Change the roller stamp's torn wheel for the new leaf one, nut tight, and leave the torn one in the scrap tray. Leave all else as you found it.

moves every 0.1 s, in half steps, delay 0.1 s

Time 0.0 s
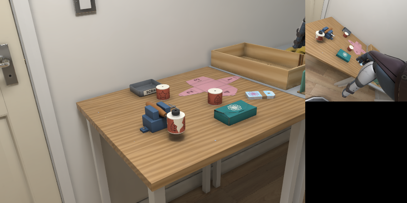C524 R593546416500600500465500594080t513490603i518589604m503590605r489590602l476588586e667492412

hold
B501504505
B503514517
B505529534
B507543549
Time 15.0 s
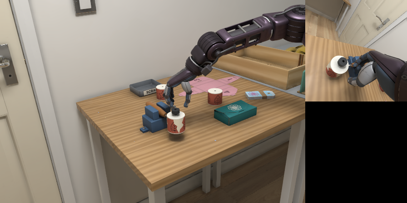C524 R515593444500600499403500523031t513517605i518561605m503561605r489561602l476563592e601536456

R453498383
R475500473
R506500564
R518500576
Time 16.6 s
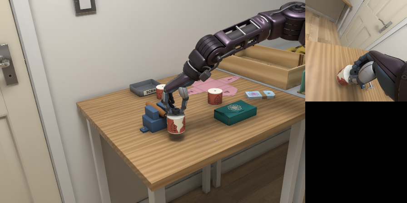C524 R511592438500600499403500523020t513522605i518555606m503555606r489551602l477552592e597537454

Rt501514496i499493498m500496498
Rt501510497i500494498m500497498
Rm500495499r500498500l500498500
R500498498
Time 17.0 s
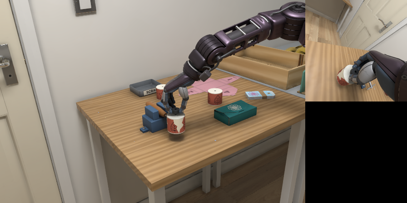C524 R511592438500600499403500523018t513524604i518554605m503555605r489549602l477551592e597537454

R500494498t500509498
R500486498i499494499
R500480498
R492474484502496500500
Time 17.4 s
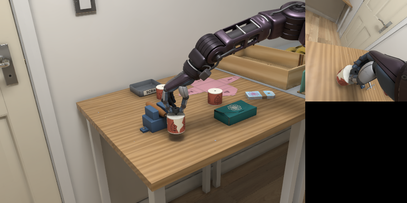C524 R511590438500600500403500523018t512524604i518554606m503554606r489547602l477550592e598536454

R479470461500488500500
R464476435500480500500
R450488415500476500500
R444502405500472500500e435508454
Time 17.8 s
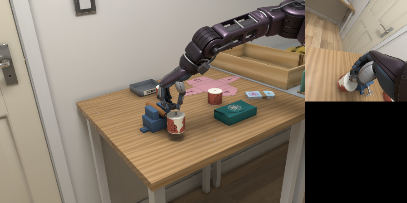C524 R505585427500600500401500511018t512524604i518554606m503554606r489547602l477550592e590535449

R444514405500470500500e435516452
R456540425500470500500e447532465
R475576455500474502500
R492598484500482502500t501511497i500494498m501495498
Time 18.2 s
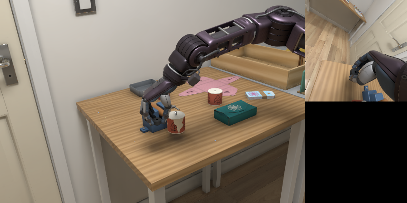C524 R496591412501600500400501493018t512524604i518554606m503554606r489547602l477550592e579541442

R500604496
R500590498500496500500t501510497
R500564496m500496498
R502536498
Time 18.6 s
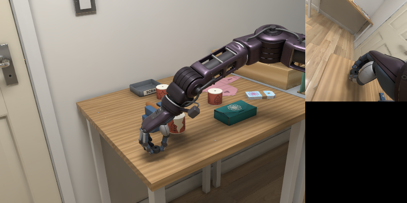C524 R495611411500600500401500486017t512524604i518553605m504554606r489547602l477550592e577552443

R502516500
hold
R500498498
hold
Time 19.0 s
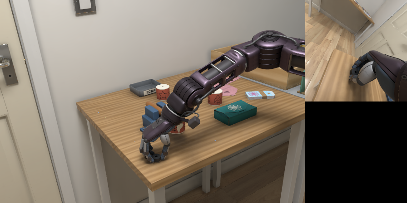C524 R495614411500600500401500486017t512524604i518553605m503554605r489547602l477550592e577553443

Rt501507498i499496499m500497499
R500498498500502500500t500502500i500499500m500499500
Rt500499500i500501500m500501500r500501500l500501500
Rt500497500i500503500m500503500r500504500l500504500
R502494498t500496500i500505500m500505500r500506500l500506500
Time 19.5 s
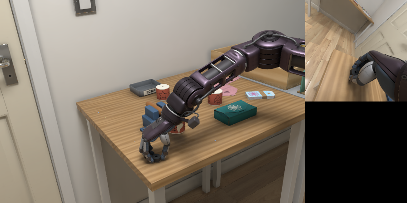C524 R495614411500600500401500487021t512521604i518555605m503556606r489549602l477551592e577553443

R502464498t500484500i500517500m500516500r500519500l500519500
R500428498t500479500i500522500m500522500r500525501l498524499
R500404498500504500500t500483500l500521498
R502396500500510500500m500509499r500513499
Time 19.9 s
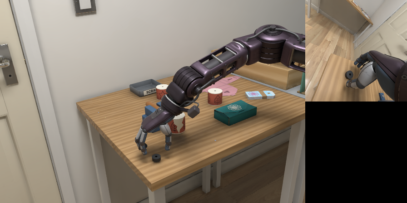C524 R495599411500600500401500489064t512501605i518577606m503578606r489574603l476578591e578546442

R512400516500514500500r500506499l501504498
R525414537500516500500
R540448563500516500500
R552480583500516500500e561476542
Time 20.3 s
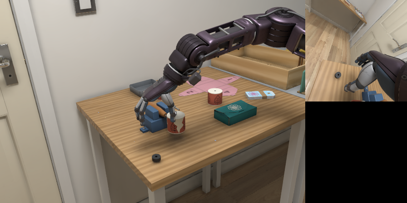C524 R500585418500600500400500499067t512499605i518578606m503579605r489579602l477577591e585537445

R556498593500516500500e567488546
R554508587500516500500
R538538563
R523568535502504498500
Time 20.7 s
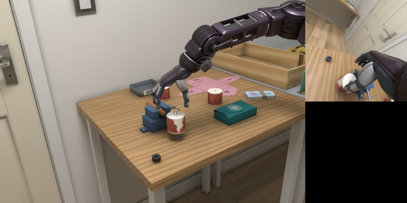C524 R511590437500600499400500509067t512499605i518578606m503579605r489579602l477577591e598537454

R508570512
R502550500
R500528496500500500500
hold
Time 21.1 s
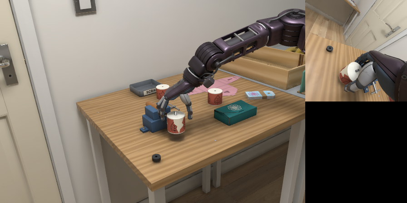C524 R511599438500600500400500510067t512499605i518578606m503579605r489579602l477577591e598542456

hold
hold
R500498496500502500500t501504500i500496500m500495500r500496500l500495501
Rl500495501
Rt500504500i500496500m500495500r500496500l499496500
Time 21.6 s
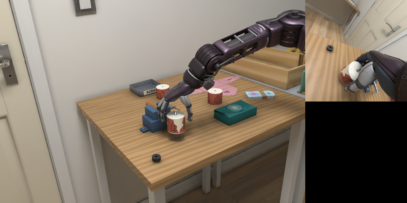C524 R511599438500600500401500510062t512501605i518576606m503576605r489577602l478573592e598542456

R500498498500498500500t500504500i500496500m500495500r500496500l499500499
Rt500504500i500496500m500495500r500495500l499501499
Rt500504500i500496500m500495500r500495500l499502498
Rt500504500i500496500m500495500r500495500
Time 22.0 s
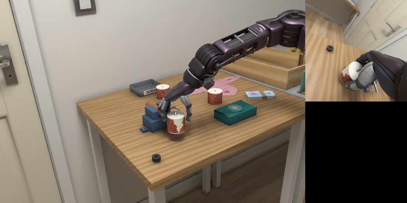C524 R511599438500600500400500510052t513506605i518571606m503571605r489571602l478568593e598542456

Rt500504500i500495500m500501500r500495500
Rt500500499i500501500m500501500r500495500l500498499
Rt500506500i500498500m500498500r500497500l500496500
Rt501513499i499493499m500495499
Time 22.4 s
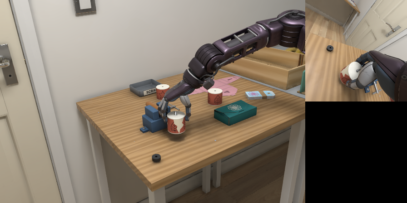C524 R511599438500600499400500510050t513508604i518571606m503571605r489565602l477568591e598542456

Rt501518498i499489499m500494499
R500500498502502500500m500494499
R500482498t501518497i500488499m501492499r500498500l500498500
R500454498500500500500
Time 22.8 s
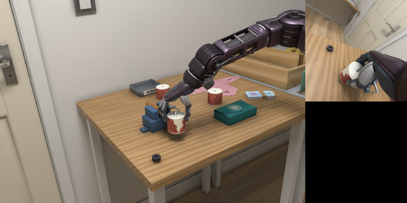C524 R511598438500600500401500510046t513510604i518569605m503570605r489564602l477566592e598541456

R500426498500498500500
R500408498
R500404496
R500408496
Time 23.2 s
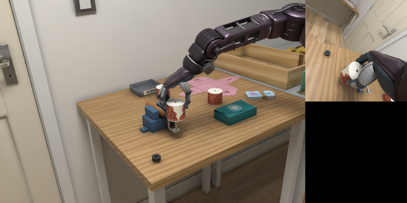C524 R511584438500600500400500510046t513510604i518569605m503569605r489563602l477564592e599535454

R500432496
R500464498
hold
hold
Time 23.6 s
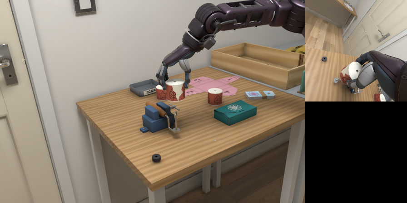C524 R511572438500600500400500510046t513510604i518569605m503569605r489563602l477564592e600531453

hold
hold
B506495506
B517487516
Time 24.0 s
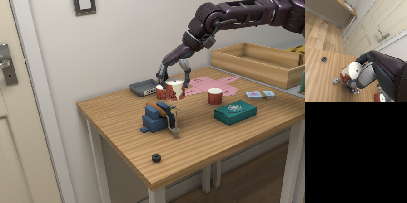C524 R511572438500600500400500508046t513510604i518569605m503569605r489563602l477564592e599531454

B529479527
R498504508 B539473535
B546468542
B550465545
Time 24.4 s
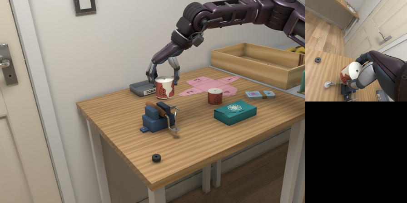C524 R501572446500600500400500499046t513510604i518569605m503569605r489563602l477564592e587531470

B549465545
B545468542
B539473536
B530479528
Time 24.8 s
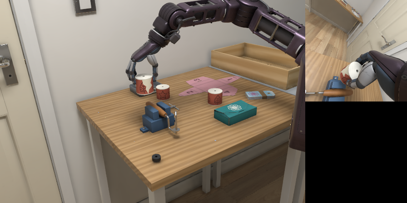C524 R486572455500600500401500487046t513510604i518569605m503569605r489563602l477564592e569531489

B518487517
hold
hold
hold
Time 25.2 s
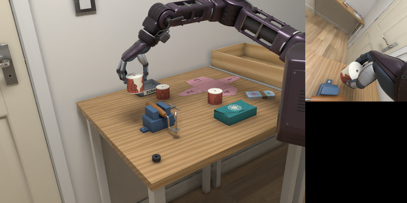C524 R482572456500600500401500484046t513510604i518569605m503569605r489563602l477564592e564531493

hold
hold
hold
hold
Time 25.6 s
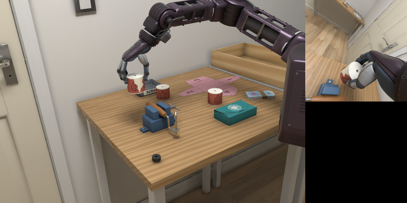C524 R482572456500600500401500484046t513510604i518569605m503569605r489563602l477564592e564531493

R503498534500514500500
R504498574500528500500
R508498602500536500500
R507498606500538500500
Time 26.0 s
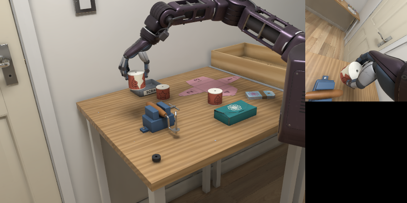C524 R483572472500600500400500503046t513510604i518569605m504569605r489563602l477564592e568531497

R505498610502540500500
R505498610502542500500
R507498610502542500500
R507498612500542500500e514500508
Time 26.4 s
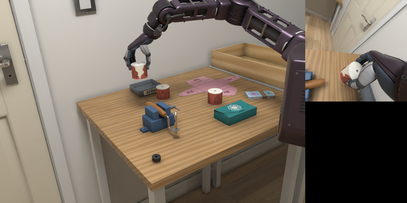C524 R484572496500600500405500532046t513510604i518569605m504569605r489563602l477564592e572533501

R505498610500540500500
R505498610502540500500
R505500608502540500500
R505502608502542500500
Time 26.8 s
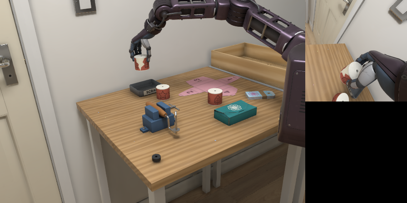C524 R485572519500600499419501558046t513510604i518569605m504569605r489563602l477564592e572534501

R505514604502540500500
R506534596502540500500
R504564574502540500500
R501586550502540500500
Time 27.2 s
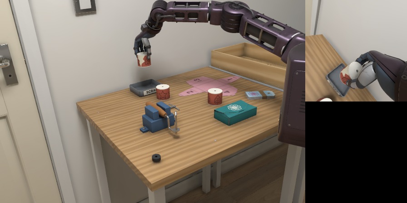C524 R486582538500600499439501579046t513510604i518569605m504569605r489563602l477564592e567540500

R499586522502528500500
R500572506502514502500
R500540498
R500512496
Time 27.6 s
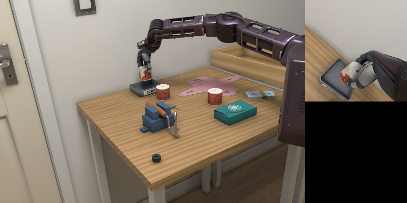C524 R486594540500600500447500585046t513510604i518569605m504569605r489563602l477564592e565547501

hold
hold
hold
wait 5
R500530498
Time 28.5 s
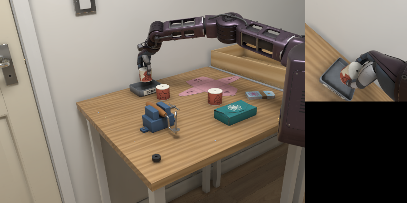C524 R486594540500600500447500585046t513510604i518569605m504569605r489563602l477564592e564547501

R500558498
R500562500
R500542500500502500500
R502520498
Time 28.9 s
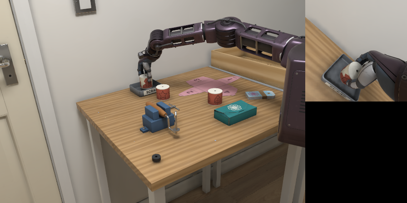C524 R486605540500600500447500585046t513510604i518569605m504569605r489563602l477564592e564553501

hold
hold
hold
Rt500509499i500494499m500496499
Rt500499500i500499500m500499500
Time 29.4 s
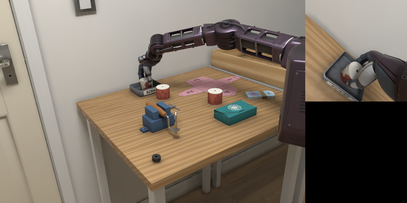C524 R486606540500600500448500585047t513510604i518569605m503569605r489563602l477564592e564553501

Rt500498500i500502500m500502500r500502500l500502500
R500492496t500497500i500505500m500505500r500505500l500505500
R500462496t500490500i500511500m500511500r500517500l500512499
R502428496t500486500i499513500m500513500r500519500l500517496
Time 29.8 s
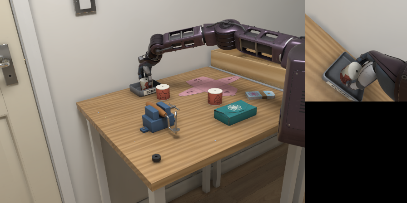C524 R486604540500600500448500585057t513505604i519575606m503575605r489570603l477571592e564552501

R514406488500498500500t500490500m500509500
R529406479500494500500
R555434461500486500500e575436530
R577470446500476498500i500499500l500501500
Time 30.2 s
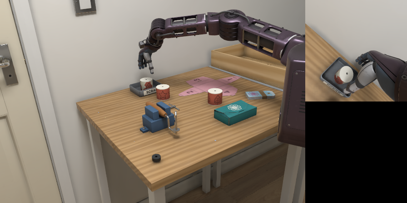C524 R491587536499600500444499583077t513495604i518584605m503584605r489584603l477583588e573540504

R588492436500472498500
R581500440500474500500
R549502461498484500500
R518500482
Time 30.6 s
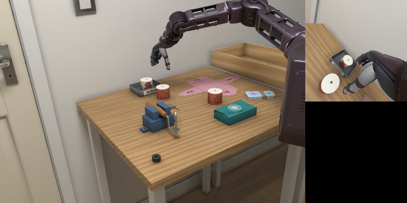C524 R506586526499600501431499573076t513495604i518583605m503584605r489584602l477584588e591536511

R500500494498498498500
hold
hold
hold
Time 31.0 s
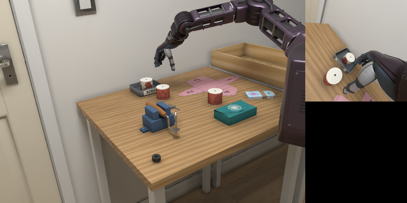C524 R507586525500600500430500572076t513495604i518583605m503584605r489584602l477584588e592536511

B499501499
B494505494
B484513484
B472522473
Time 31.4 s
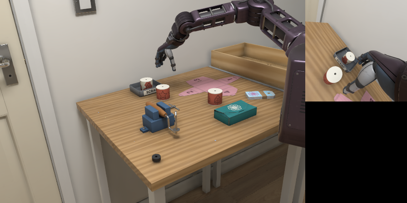C524 R510587525500600499432501573076t513495604i518583605m503584605r489584602l477584588e595536508

B463530464
B457536458
B454539454
B454539454
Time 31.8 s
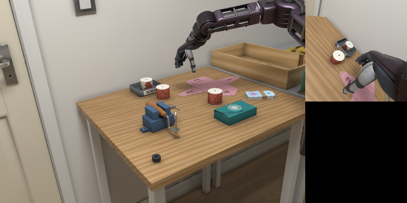C524 R536586510500600500442500582076t513495604i518583605m503584605r489584602l477584588e614535487

B458536458
B464530465
B473522473
B484513483
